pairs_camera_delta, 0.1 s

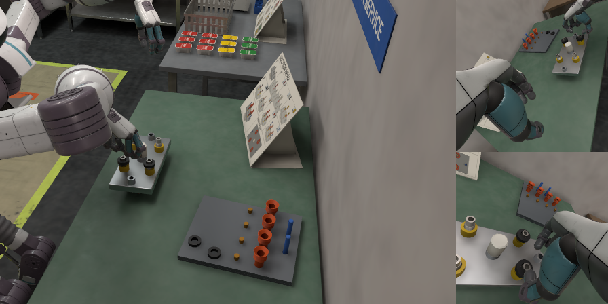R -325 10 1386, -5 81 59, 88 31 -36, 30, tips 24 23 133, 25 92 135, 9 55 85. L -297 -396 1657, -6 80 59, -62 -49 61, 50, tips 21 -23 153, 30 -93 155, 6 -94 154. Base. Camera 981, 6 -80 -59

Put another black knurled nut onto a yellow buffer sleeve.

R: position x=+30 y=+21 z=-25 rotation rx=+0.3 ry=-4.3 rz=-2.5 grip=-1 thumb thumb_x=+0 thumb_y=+0 thumb_z=+0 index index_x=+0 index_y=+0 index_z=+0 middle middle_x=+0 middle_y=+0 middle_z=+5 | L: position x=+1 y=+1 z=-1 rotation rx=+0.1 ry=+0.0 rz=+0.0 grip=-1 thumb thumb_x=+0 thumb_y=+0 thumb_z=+0 index index_x=+0 index_y=+0 index_z=+0 middle middle_x=+0 middle_y=+0 middle_z=+0 | base forward=+0 left=+0 turn_left=+0.0
